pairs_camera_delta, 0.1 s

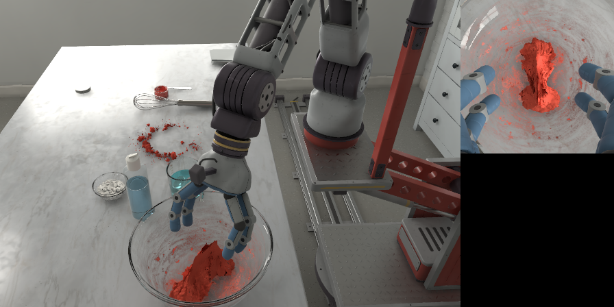R -39 138 684, -25 94 24, -84 -33 43, 89, tips 18 -53 147, 18 53 147, -18 52 147, -18 -53 146. Base. Camera 645, 0 -80 -61

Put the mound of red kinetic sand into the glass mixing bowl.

position x=+8 y=-40 z=-14 rotation rx=+0.1 ry=+0.0 rz=+0.0 grip=+1 thumb thumb_x=+0 thumb_y=+0 thumb_z=+0 index index_x=+0 index_y=+0 index_z=+0 middle middle_x=+0 middle_y=+0 middle_z=+0 ring ring_x=+0 ring_y=+1 ring_z=+0 | base forward=+0 left=+0 turn_left=+0.0
